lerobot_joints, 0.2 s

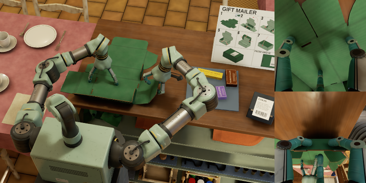R joints 107 45 -109 92 -91 86 47, 527 -214 77, 0 28 -96, -86 49 14, 47, tips 0 -32 133, 28 16 133, -27 16 132. L joints 83 12 -77 65 -142 121 13, 593 64 14, 0 0 -100, 100 4 0, 142, tips 0 82 147, 71 -41 147, -71 -41 147. Torso joints 291. Base. Camera -641 -411 1555, 60 15 -79, 21 -98 -3
{"right_j1.pos": 107.1, "right_j2.pos": 44.7, "right_j3.pos": -108.5, "right_j4.pos": 91.9, "right_j5.pos": -90.9, "right_j6.pos": 85.6, "right_j7.pos": 47.5, "right_grip.pos": 33, "right_thumb_x.pos": 0.0, "right_thumb_y.pos": -31.8, "right_thumb_z.pos": 133.1, "right_index_x.pos": 27.7, "right_index_y.pos": 15.6, "right_index_z.pos": 133.0, "right_middle_x.pos": -27.1, "right_middle_y.pos": 15.7, "right_middle_z.pos": 132.4, "left_j1.pos": 83.3, "left_j2.pos": 12.0, "left_j3.pos": -77.3, "left_j4.pos": 65.5, "left_j5.pos": -141.8, "left_j6.pos": 120.6, "left_j7.pos": 13.3, "left_grip.pos": 100, "left_thumb_x.pos": 0.0, "left_thumb_y.pos": 81.8, "left_thumb_z.pos": 146.9, "left_index_x.pos": 70.7, "left_index_y.pos": -41.4, "left_index_z.pos": 146.6, "left_middle_x.pos": -70.7, "left_middle_y.pos": -40.7, "left_middle_z.pos": 147.0, "t1.pos": 290.9, "forward.pos": 0.0, "left.pos": 0.0, "turn_left.pos": 0.0}

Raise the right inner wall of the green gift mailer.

{"right_j1.pos": 109.9, "right_j2.pos": 39.0, "right_j3.pos": -106.9, "right_j4.pos": 90.7, "right_j5.pos": -89.8, "right_j6.pos": 88.4, "right_j7.pos": 51.0, "right_grip.pos": 33, "right_thumb_x.pos": 0.0, "right_thumb_y.pos": -31.8, "right_thumb_z.pos": 133.4, "right_index_x.pos": 26.4, "right_index_y.pos": 16.4, "right_index_z.pos": 132.9, "right_middle_x.pos": -27.3, "right_middle_y.pos": 15.8, "right_middle_z.pos": 132.5, "left_j1.pos": 81.5, "left_j2.pos": 10.3, "left_j3.pos": -79.2, "left_j4.pos": 62.6, "left_j5.pos": -142.7, "left_j6.pos": 119.7, "left_j7.pos": 12.9, "left_grip.pos": 94, "left_thumb_x.pos": 0.0, "left_thumb_y.pos": 76.8, "left_thumb_z.pos": 149.0, "left_index_x.pos": 63.3, "left_index_y.pos": -36.7, "left_index_z.pos": 149.7, "left_middle_x.pos": -66.0, "left_middle_y.pos": -28.6, "left_middle_z.pos": 150.3, "t1.pos": 290.1, "forward.pos": 0.0, "left.pos": 0.0, "turn_left.pos": 0.0}
